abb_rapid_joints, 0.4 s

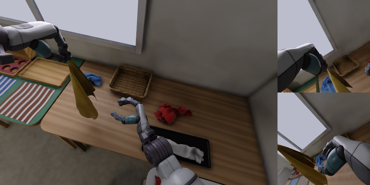R joints 81 55 -68 116 71 -11 78, 681 -3 224, -10 97 -24, 100 10 0, 45, tips 22 25 153, 30 91 154, 6 91 154. L joints 114 58 -59 132 53 -94 72, 664 196 444, 32 -4 -95, -94 -11 -31, 0, tips 19 -51 153, 31 -64 155, 6 -61 153. Torso joints 411. Base. Camera 441 -191 777, 54 22 -81, 46 -88 7
T_ROB_R: MoveAbsJ [80.9,55.3,-68.3,116.5,70.5,-10.9,77.5], vmax, fine, tool0;
T_ROB_R: g_MoveTo 45.3;
T_ROB_R: Set_thumb [21.6,24.9,153.2];
T_ROB_R: Set_index [29.5,90.7,154.4];
T_ROB_R: Set_middle [5.7,90.5,154.1];
T_ROB_L: MoveAbsJ [114.3,58.3,-58.8,132.4,53.2,-93.5,71.7], vmax, fine, tool0;
T_ROB_L: g_MoveTo 0.0;
T_ROB_L: Set_thumb [19.4,-51.4,153.4];
T_ROB_L: Set_index [30.9,-64.1,155.4];
T_ROB_L: Set_middle [5.5,-61.2,153.2];
Set_torso [411.1];
Set_base [0.0,0.0,0.0];

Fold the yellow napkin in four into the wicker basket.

T_ROB_R: g_MoveTo 45.2;
T_ROB_R: Set_thumb [21.2,24.3,152.5];
T_ROB_R: Set_index [29.4,91.4,154.6];
T_ROB_R: Set_middle [5.7,90.6,154.0];
T_ROB_L: Set_thumb [23.2,-67.0,147.5];
T_ROB_L: Set_index [29.2,-50.4,150.2];
T_ROB_L: Set_middle [5.8,-59.1,152.2];
Set_base [0.2,0.1,0.0];
